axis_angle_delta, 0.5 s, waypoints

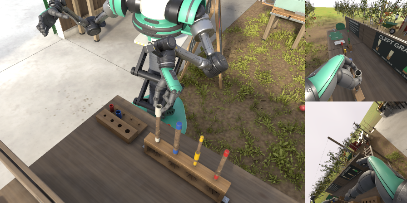R 489 -270 424, 35 94 4, 93 -34 -9, 96, tips 15 -12 123, 21 106 124, 4 106 125, -13 107 122, -28 104 102. L 626 319 320, 56 -18 -81, -30 -95 1, 9, tips 16 -30 124, 15 -64 125, 7 -45 62, -10 -43 56, -22 -42 51. Base. Camera 1144 567 953, -61 -32 -73, -47 88 0

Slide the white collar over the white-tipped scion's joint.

right position: 0.0 0.0 0.0
left position: 0.0 -0.1 -4.7; rotation: 0.00 1.00 0.09 0.5; gripper: 0.0; thumb: 0.0 -0.3 -0.1; index: 0.0 0.3 -0.1; middle: 0.0 0.1 0.3; ring: 0.0 0.1 0.3; little: 0.1 0.1 0.2
base: 0.0 0.1 0.0
